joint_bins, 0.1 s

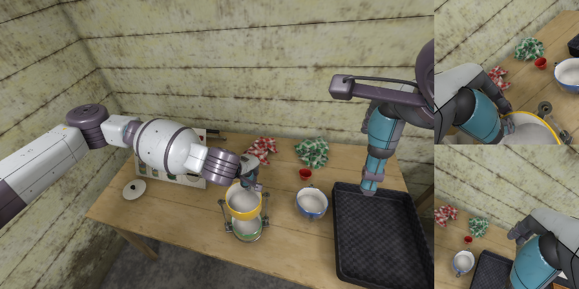R joints 9 119 15 121 95 -54 43, 578 -384 555, 0 0 -100, 100 0 0, 119, tips 21 -14 152, 30 130 154, 6 130 155. L joints 94 20 -95 109 44 -87 93, 630 -119 234, -2 1 -100, -100 -1 2, 0, tips 22 -48 152, 30 -65 154, 5 -62 154. Torso joints 541. Base. Camera 255 -301 858, 57 43 -70, 47 -87 -15

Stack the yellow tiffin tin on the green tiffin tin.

127 128 128 128 128 128 128 255 128 128 128 128 128 128 128 128 128 127 128 127 127 127 129 128 0 128 128 128 128 128 128 128 128 128 128 128 128 128
